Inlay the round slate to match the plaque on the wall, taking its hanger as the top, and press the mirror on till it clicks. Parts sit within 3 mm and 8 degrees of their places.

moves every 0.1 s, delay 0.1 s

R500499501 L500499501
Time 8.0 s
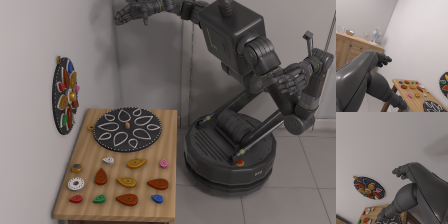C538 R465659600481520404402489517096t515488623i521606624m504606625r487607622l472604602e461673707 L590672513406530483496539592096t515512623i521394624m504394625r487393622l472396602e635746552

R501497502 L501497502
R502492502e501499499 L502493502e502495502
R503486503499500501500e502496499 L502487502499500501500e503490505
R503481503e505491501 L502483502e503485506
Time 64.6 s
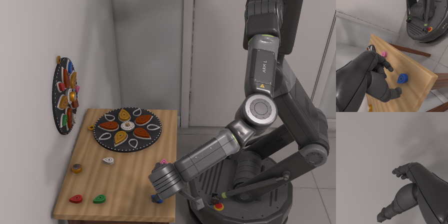C538 R463596621420519444441489580096t515488623i521606624m504606625r487607622l472604602e549623691 L495725438461591517460500408026t515482624i515425625m506457574r490460566l479461560e559660451

L500511501t500496500i500505500
L500505501t500496500i500505500
L501502501t500496500i500505500
Lt500496500i500505500
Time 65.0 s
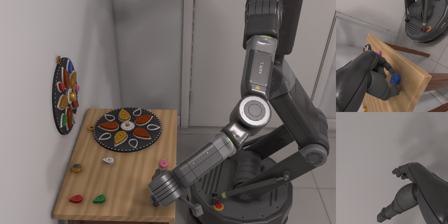C538 R463596621420519444441489580096t515488623i521606624m504606625r487607622l472604602e549623691 L495731438461591517460500408018t515477624i515431625m506457574r490460566l479461560e557662452

Lt500496500i500505500
Lt500495500i500505500
Lt500495500i500505500
Lt500498499i500503499
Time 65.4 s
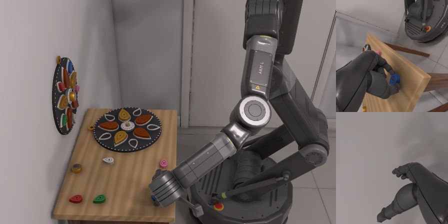C538 R463596621420519444441489580096t515488623i521606624m504606625r487607622l472604602e549623691 L495731438461591517460500408012t515473625i515435626m506457574r490460566l479461560e557662452

L500498501t501493498i501508497m500500499r500500498l500500499
L500496501t501490497i502511496m500500497r500500497l501500497
L500491501t501494499i501506499
L500483501m500500497r500500497l501500497
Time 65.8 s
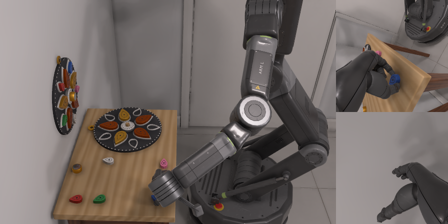C538 R463596621420519444441489580096t515488623i521606624m504606625r487607622l472604602e549623691 L495730438461591517460500408010t515472624i515438625m506457573r490460565l479461558e557662452

L499475503m500500497r500500497l500500498
L494471514500501500500m500500497l500500498
L487473528500502500500m500500497r500500497l500499498e508495496
L480480542500503500500e501500500
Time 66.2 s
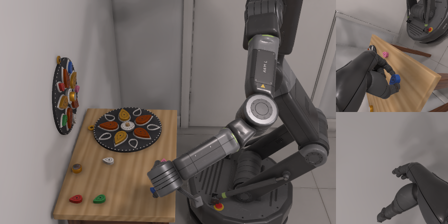C538 R463596620420519444441489580096t515488623i521606624m504606625r487607622l472604602e549623691 L494721440462591517459500409010t515472624i515437626m506456569r490460561l479461555e561660450

L475486552501503500500m500500497r500499498e494505504
L472490556501503500500t501492498i501507498l500499499
L472492557500504500500t501490497i501508497m500500497r499499498l500499498
L472494556500504500500t500489497i501510497m500499498
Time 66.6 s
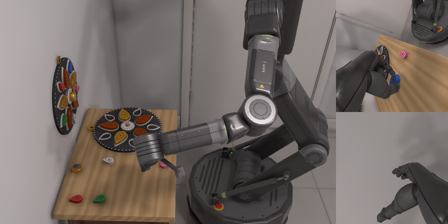C538 R463596621420519444441489580096t515488623i521606624m504606625r487607622l472604602e549623691 L483715461463591519455500411010t515472624i515437626m506456566r491459559l479460553e559661451

L472495556501504501500t501488497i502511496m500499498r500499498
L472496557501504501500t501487497i502513496l500499499
L473498556500503501500t501487496r500499499
L473500556500503500500r499499499
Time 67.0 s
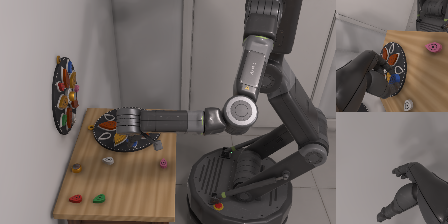C538 R462597621420520444441489580096t515488623i521606624m504606625r487607622l472604602e549623690 L471713485464591521450500414010t515471624i516437625m506455564r490458557l478459552e548666457

L472502557501504500500i502513496
L473504555501504501500r500499499
L473505556500504501500
L473509556500503501500
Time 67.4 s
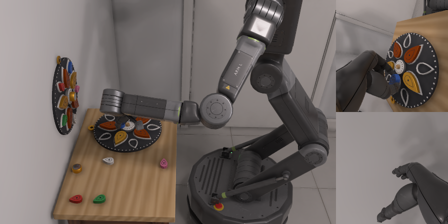C538 R462597621420520444441489580096t515488623i521606624m504606625r487607622l472604602e549623690 L459715510465591523445500417010t515471624i515437625m506455563r490457556l478458551e534671470

L474513553500503501500
L480518543500503500500
L486519531500502500500
L494512517500501501500
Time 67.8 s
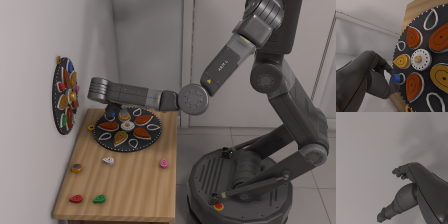C538 R462597621420520444441489580096t515488623i521606624m504606625r487607622l472604602e549623690 L447721532467591525441500420010t515471624i515437625m506455563r490457556l478458551e520674488

hold
L501499499t501489497i501511496m500499499
L501499499t501494499i501507498
Lt501495499i501505499m500500501r500500501
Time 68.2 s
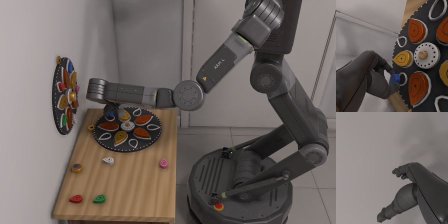C538 R462597621420519444441489580096t515488623i521606624m504606625r487607622l472604602e549623690 L446724536466591525440500420010t515471624i515437625m506455563r490457556l478458551e518674492

L502500499500498500500l500501501
L503503498500497500500m500501502
L503505498t500494499r500501501
L502506499
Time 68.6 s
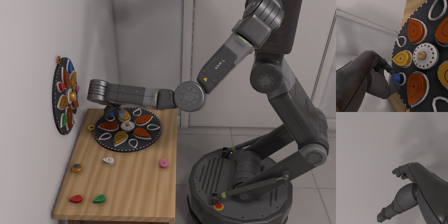C538 R462597621420519444441489580096t515488623i521606624m504606625r487607622l472604602e549623690 L446725536466591524442500419011t515472624i516437625m506455564r490457557l478459552e519675491

L501506500
L501506501
hold
hold
